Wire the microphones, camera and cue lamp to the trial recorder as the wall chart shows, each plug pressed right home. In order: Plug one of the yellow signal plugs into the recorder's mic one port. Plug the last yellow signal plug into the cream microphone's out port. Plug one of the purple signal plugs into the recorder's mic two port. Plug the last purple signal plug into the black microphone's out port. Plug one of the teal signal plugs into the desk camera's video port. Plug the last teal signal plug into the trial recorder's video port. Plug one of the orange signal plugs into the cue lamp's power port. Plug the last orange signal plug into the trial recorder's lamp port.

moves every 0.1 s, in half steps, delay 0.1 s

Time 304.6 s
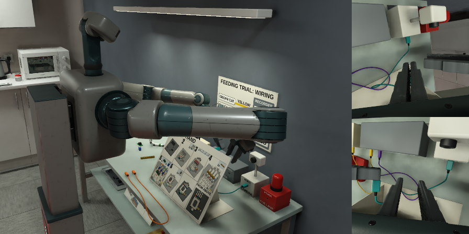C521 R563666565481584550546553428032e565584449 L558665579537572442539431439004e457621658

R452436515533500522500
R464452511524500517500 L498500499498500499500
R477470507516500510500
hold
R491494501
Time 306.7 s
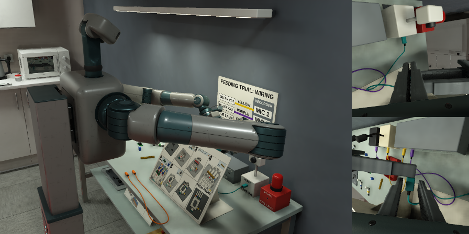C521 R551665576470570565538571441021e566593451 L558665579538571440538429441004e457622658

hold
R498498499500500500500
hold
R498498499
hold
hold
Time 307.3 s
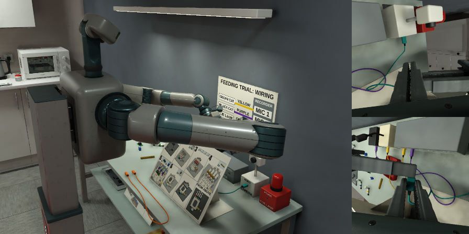C521 R551665576470571564539571441016e566593451 L558665579538571440538429441004e457622658

L496498499501500498521
hold
hold
L497498501
L495490509
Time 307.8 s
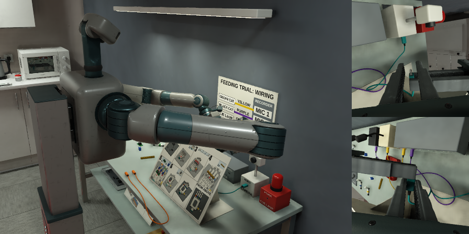C521 R551665576470571564538570440016e566593451 L558665578539570440538429441025e457622658

L488474521
L475462542505500504500
L458458566513500506500
R499500502496500499500 L445470578524500510500
R503504503489500494500 L437492578533498516500
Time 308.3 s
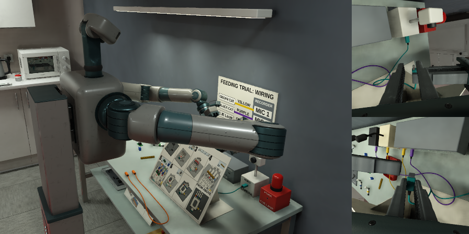C521 R551665576470571564539570440016e566593451 L553659587537575445540434437025e452617663

R508510507479500488500e511460553 L435512573540498518500
R513516511470500483500e513442579 L434524568541498521500e499464510
R519520513461500478500 L435528566543498521500e500446513
R521522514458500475500 L435530566543498521500
R523522512456500474500 L435528566546498520500
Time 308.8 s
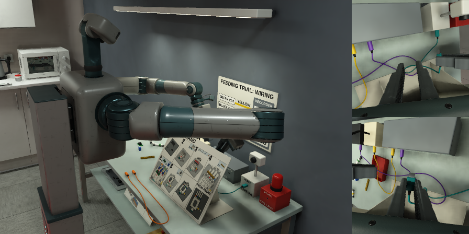C521 R554668579478585548545553428016e568583465 L540663601526591469548460422025e450606667

R524522510456500474500 L435526566546498520500
R524524510454500474500 L435524564543498521500
R524528510454500474500 L439522561540498520500
R524540510456498474500e477474638 L446518553535498516500
R524556510458498475500 L458514543529498514500
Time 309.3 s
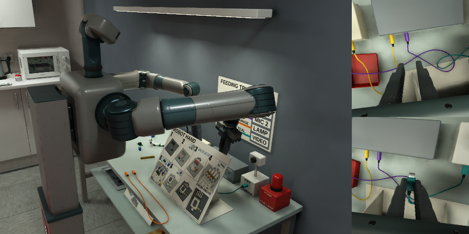C521 R559675581494598520552520417016e566574490 L528669614513599497553490416025e451600668

R520576509465500477500 L469508529520498509500
R514596507476500483500 L482504515
R509604503 L492500506506500502500
R506602502496500492500e491566544
R504588499503500492500e494558530
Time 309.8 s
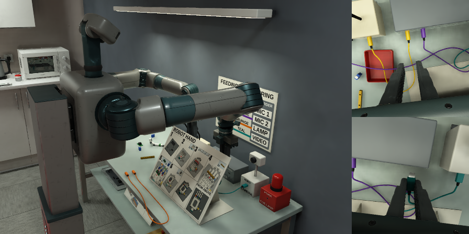C521 R562693583505600503553500415016e562581507 L524670618509599505554500416025e452598667

R502568501505500491500e497548516
R501546498e501542503
R500522500504500495500e503528499
hold
hold
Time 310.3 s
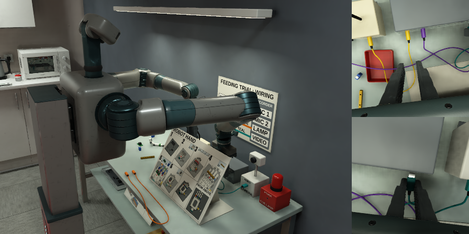C521 R563703583509599505554500416016e562588509 L524670618509599506553500415025e452598667

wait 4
L499500496
hold
hold
hold
R503498499
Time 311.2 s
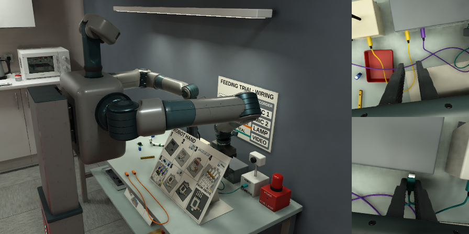C521 R563703583509599505553500416016e562588509 L524670618509599506553500415025e452598667

R506498500
R509500503
R509500503
R509498505
R509498505
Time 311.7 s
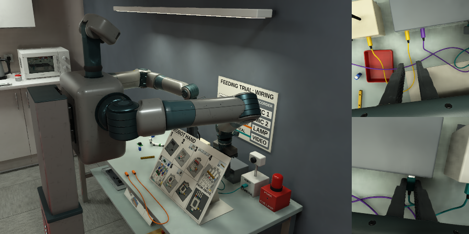C521 R564703584509599505554500416016e562589509 L524670618509599506553500415025e452598667

hold
hold
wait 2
R509498503
R513498506
R516498508503498497500
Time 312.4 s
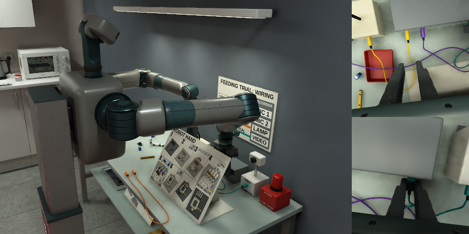C521 R565703584508600505554500416016e562589509 L524670618509599506553500415025e452598667

R518498510
hold
hold
hold
hold
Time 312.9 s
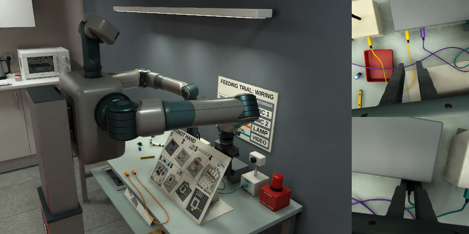C521 R566703585508600505554500416016e562590509 L524670617509599506553500415025e452598667

R506498502 L487502506500492500500
R501498498501500496516 L471506515499482502504
L452512528499470502500e464502519
R499494497 L436514537499460502500
R493478495 L426516542500454500500
